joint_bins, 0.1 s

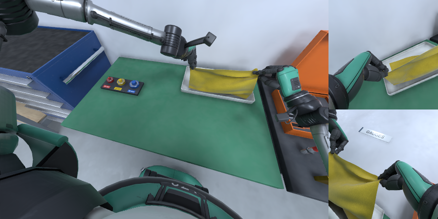R joints 12 37 -2 99 132 -26 -89, 596 -239 156, 74 50 -44, 37 24 90, 0, tips 15 47 123, 25 53 126, 5 37 120, -10 43 56, -22 42 51. L joints 124 32 -125 105 49 -40 105, 596 27 155, 19 -30 -94, -98 0 -20, 0, tips 15 -40 125, 23 -48 125, 5 -47 126, -10 -43 56, -22 -42 51. Torso joints 229. Base. Head 16 49. Camera 134 21 467, 52 18 -83, 27 -96 -4

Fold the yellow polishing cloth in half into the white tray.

132 129 126 126 127 128 130 0 128 128 128 128 128 128 128 128 128 128 128 128 128 128 128 128 127 129 125 130 129 126 1 128 128 128 128 128 128 128 128 128 128 128 128 128 128 128 128 128 128 128 128 128
